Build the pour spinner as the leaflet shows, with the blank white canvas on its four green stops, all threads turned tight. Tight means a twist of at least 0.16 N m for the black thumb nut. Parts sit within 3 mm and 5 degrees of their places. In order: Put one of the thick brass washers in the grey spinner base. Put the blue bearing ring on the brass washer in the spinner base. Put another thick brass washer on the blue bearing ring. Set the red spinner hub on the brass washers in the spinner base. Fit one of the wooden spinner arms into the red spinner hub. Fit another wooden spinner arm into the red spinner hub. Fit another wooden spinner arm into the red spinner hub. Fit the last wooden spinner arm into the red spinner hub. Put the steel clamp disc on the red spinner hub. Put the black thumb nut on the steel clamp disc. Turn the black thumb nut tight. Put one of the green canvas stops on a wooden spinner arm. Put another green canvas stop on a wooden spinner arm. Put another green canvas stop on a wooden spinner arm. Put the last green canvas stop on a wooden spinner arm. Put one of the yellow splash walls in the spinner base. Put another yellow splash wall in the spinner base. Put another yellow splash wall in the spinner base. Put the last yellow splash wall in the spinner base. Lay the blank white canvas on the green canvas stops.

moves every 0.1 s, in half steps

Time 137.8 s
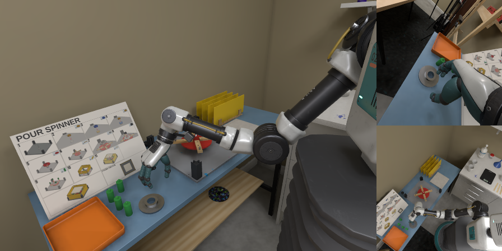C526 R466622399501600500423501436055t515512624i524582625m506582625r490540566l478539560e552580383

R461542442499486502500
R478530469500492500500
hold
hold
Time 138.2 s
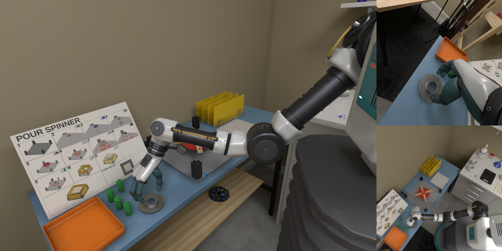C526 R461627391500600500428501431056t515511624i524582625m506582625r490540566l478539560e547577379

hold
R497502498
hold
R496512499
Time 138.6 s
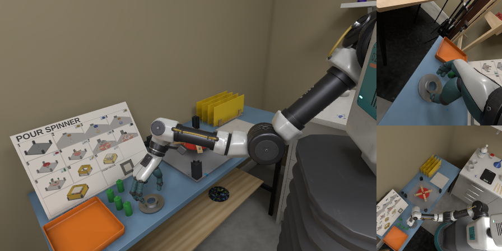C526 R461627391500600500428500431056t515511624i524582625m506582625r490540566l478539560e547577379

R496530502
R496542505499498502500
R496540502
R496526499500500500500
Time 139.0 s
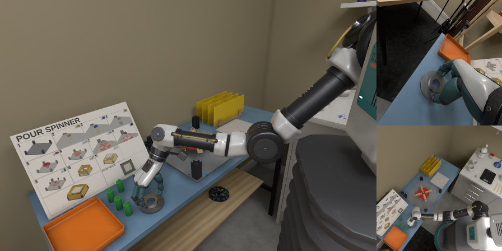C526 R461634392500600500429500430056t515511624i524582625m506582625r490540566l478539560e547577380

hold
R497504498
hold
Rt500512500i500488500m500488500
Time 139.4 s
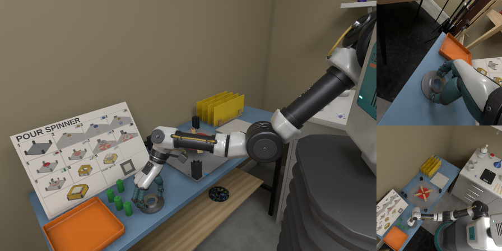C526 R461635392500600500428500430056t515511624i524582625m506582625r490540566l478539560e547576380

hold
Rt500512500i500488500m500488500
Rt500501500i499500500m500499499
Rt501510498i499498499m500496498r500500498l501501498
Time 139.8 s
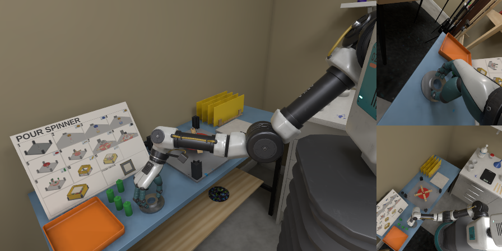C526 R461635392500600500428500430041t515518625i524573626m506574626r490540566l478539560e547576380

Rt501520495i499494498m500493496r500500497
Rt502522495i499491498m500491497l501500497
Rt501522495i499488498m500488497r500500497l501500497
Rm500487497r500500497
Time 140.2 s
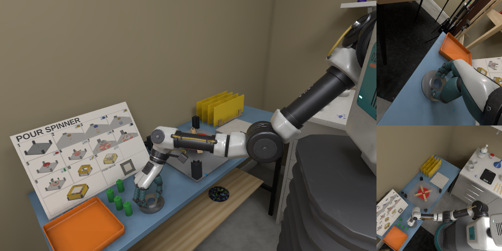C526 R461635392500600500428500430038t515521624i524573625m506574625r490540562l479539556e547576380

Rl500500498
Rr500500497l500500498
hold
Ri499490498r500500497l500501498
R497502500
hold
Rr499501498l500501498
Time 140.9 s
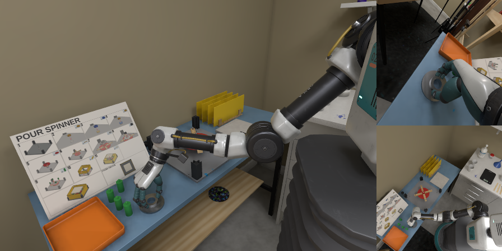C526 R461635392500600500428500430038t515520624i524572625m507574625r490541557l479541552e547576380

R496502499
hold
R496496499r500502499l500501499
R497466500
R498432506
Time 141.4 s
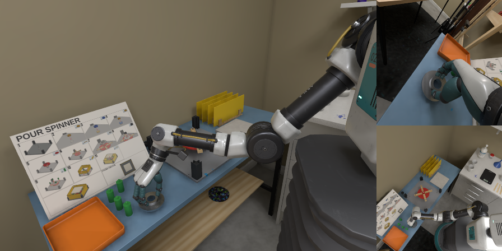C526 R461631392500600500428500430038t515520624i524572625m507574625r490543556l478542551e547577380

R506410522500502500500
R518410540
R528426560498502499500
R535446578498504499500
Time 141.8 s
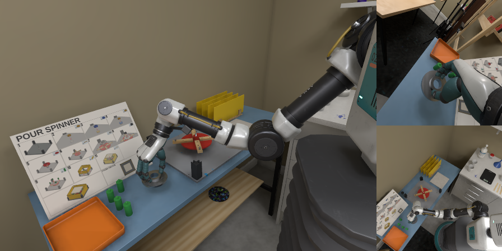C526 R466614402499600499427499431038t515520624i524572625m507574625r490543556l478542551e550578385

R540468588
R542478592501504498500
R543484591500504500500
R544486592500504500500
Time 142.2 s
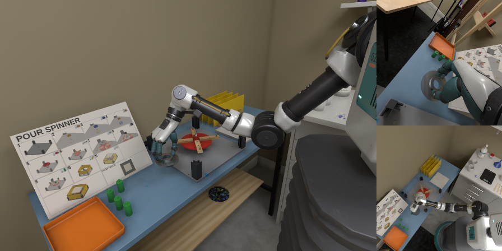C526 R476609422499600500425499434038t515520624i524572625m507574625r490543556l478542551e557578401

R543488593500504500500
R543488593500504500500
R543488593501504498500
R543488593501504498500t502523495
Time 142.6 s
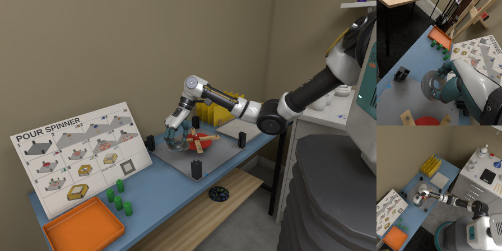C526 R486607443500600500423500436038t515520624i524572625m507574625r490543556l478542551e566575417

R542486592500504500500
R542488592500504500500
R544490592500504500500
R543492593501504498500
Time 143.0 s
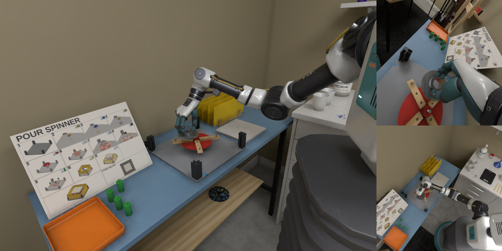C526 R495605460500600500422499438038t515520625i524572625m507574625r490543556l478542551e574567430

R539504585501504498500
R534518572
R523536544500502500500
R508546513
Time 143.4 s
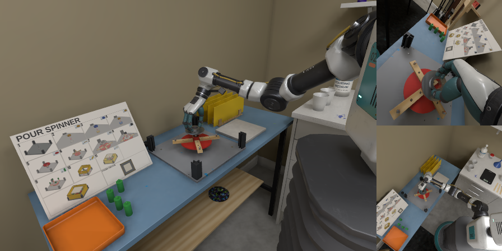C526 R502608476500600499420499440038t515520625i524572625m507574625r490543556l478542551e575561436

R500534497
R499512494
Rt501518494i499489498m499489497
R501504496t500507498i499493499m500494499
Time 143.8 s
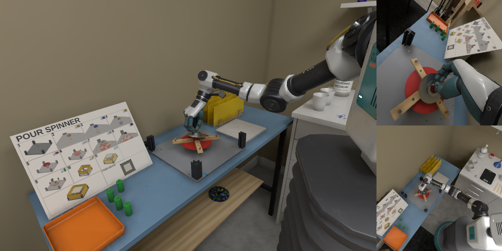C526 R503612476499600500420499440002t517544619i523560623m506560622r490543556l478542551e574562435

R500502497t498482505i501508502m500508503r500498507l501498506
R504492491
R512478484m500510503
R526462474
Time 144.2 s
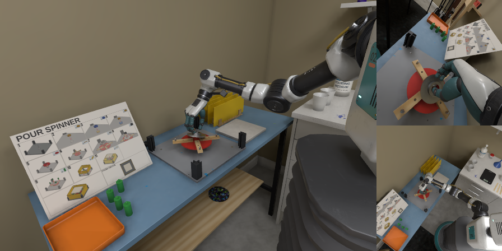C526 R504610474500600500420499440028t515526624i524569625m506569625r490541563l479540556e578562436

R536448464500502500500r500500502l500500502
R546436454t500499500r500500502
R548430448500500500500r500500502
R545432449r500500502l500500501
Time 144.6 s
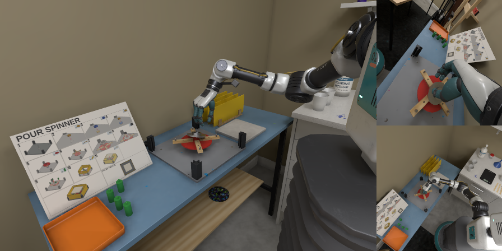C526 R515596465499600501420500440030t515524624i524570625m506570625r490541565l479540558e599557443

R538438451498498499500
R525454459497498498500l500499501
R514468468
R501486481
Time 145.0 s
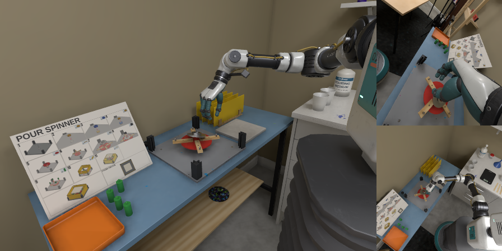C526 R521587458500600500420500440030t515524624i524570625m506570625r490541566l478539559e613538451

hold
hold
hold
R484506518499506502500t500495500i500505500m500505500
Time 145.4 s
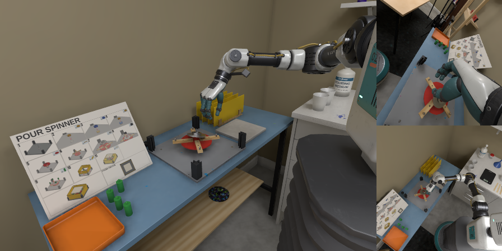C526 R521586458499600500420499440030t515524624i524570625m506570625r490541566l478539559e614535452

R477508542496512505500t500486500i500514500m500514500
R471516568492520507500
R465528586489528509500
R462544583484530508500
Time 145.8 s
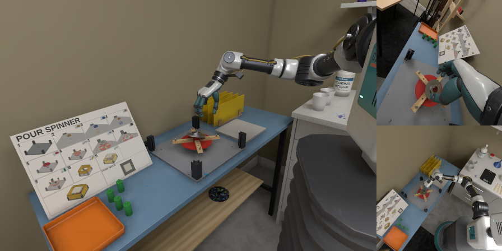C526 R516590473493600494411491455057t515511624i524583625m506583625r490541566l478539559e608545449

R461556568481528506500
R458570541476526502500
R455576517473522500500
R459566495477514498500
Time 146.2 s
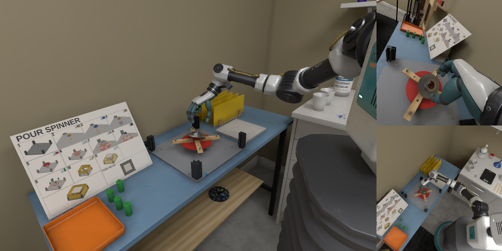C526 R507605481488596476405482473058t515510624i524583625m506584625r490541566l478539559e591557443

R469546482484506498500
R483524483
hold
hold
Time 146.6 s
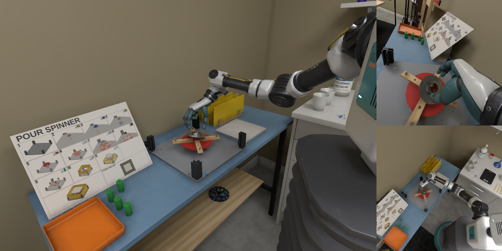C526 R504609479488595472405481476058t515510624i524583625m506584625r490541566l478539559e583559440

hold
hold
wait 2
R499498494
hold
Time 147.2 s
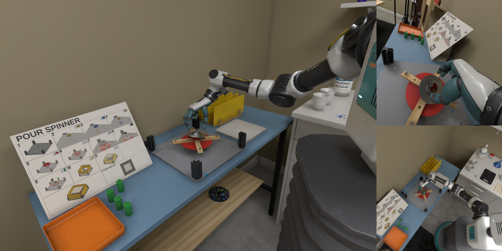C526 R504609479488595472405481476058t515510624i524583625m506584625r490541566l478539559e583559440

hold
hold
R501516498497502500500
R504532501496502502500
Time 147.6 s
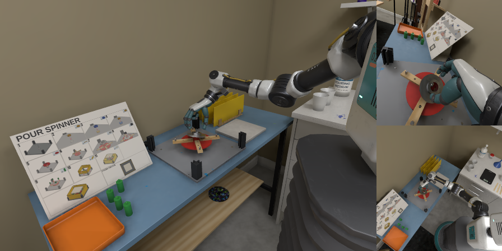C526 R504611479488595471405480477058t515510624i524583625m506584625r490541566l478539559e583559440

R502536497496500502500
R500526490
R498514489
hold
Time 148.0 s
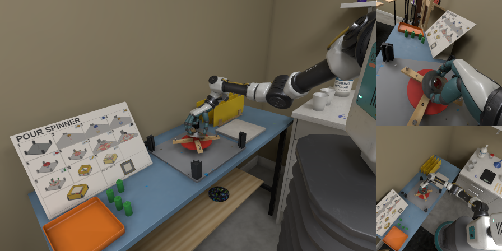C526 R504616479487594469405479477058t515510624i524583625m506584625r490541566l478539559e580560439

hold
Rt500507500i500494500m500494500
Rt500513500i500488500m500488500
Ri500488500m500488500
Rt500511500i500488500m500488500
